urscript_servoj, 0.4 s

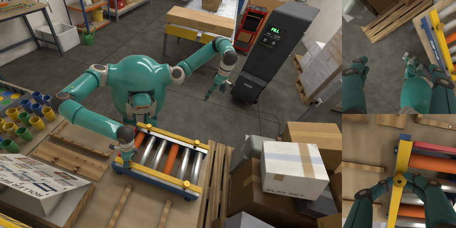R joints 108 47 -85 86 -77 84 79, 512 -93 146, 1 -1 -100, -95 30 -1, 19, tips 0 -19 145, 12 16 146, -12 18 146. L joints 62 133 -28 117 -47 99 -43, 253 418 337, 0 0 -100, 45 -89 0, 126, tips 0 75 145, 12 -74 147, -12 -74 147. Torso joints 469. Base. Camera 897 -57 930, -64 23 -73, 20 97 12
servoj([1.8851, 0.8216, -1.4837, 1.5089, -1.3429, 1.4675, 1.3722]) # right
rq_move(217) # right
set_thumb([0.000, -0.019, 0.145]) # right
set_index([0.012, 0.016, 0.146]) # right
set_middle([-0.012, 0.018, 0.146]) # right
servoj([1.0847, 2.3235, -0.4905, 2.0401, -0.8193, 1.7250, -0.7555]) # left
rq_move(0) # left
set_thumb([0.000, 0.075, 0.145]) # left
set_index([0.012, -0.074, 0.147]) # left
set_middle([-0.012, -0.074, 0.147]) # left
set_torso([0.469])
set_base([0.000, 0.000, 0.0000])

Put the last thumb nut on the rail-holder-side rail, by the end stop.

servoj([1.9220, 0.8181, -1.5402, 1.5012, -1.3041, 1.4366, 2.3102]) # right
rq_move(246) # right
set_thumb([0.000, -0.004, 0.139]) # right
set_index([0.012, 0.007, 0.142]) # right
set_middle([-0.012, 0.006, 0.142]) # right
servoj([1.0852, 2.3236, -0.4911, 2.0390, -0.8194, 1.7252, -0.7566]) # left
set_base([0.000, 0.000, 0.0001])
